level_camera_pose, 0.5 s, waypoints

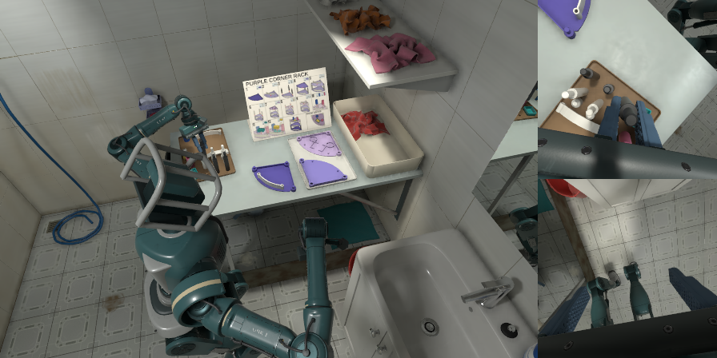R 77 984 517, 0 100 0, 20 0 -98, 110. L -348 990 1103, 22 94 -26, -74 0 -67, 20. Base. Camera 1165, -4 74 67, 100 6 0
R519746379500600500520500402110 L413748526522594474426500433020 B500500500

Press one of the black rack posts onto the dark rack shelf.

R519746379501600500520500402110 L445740530523594474425500433000
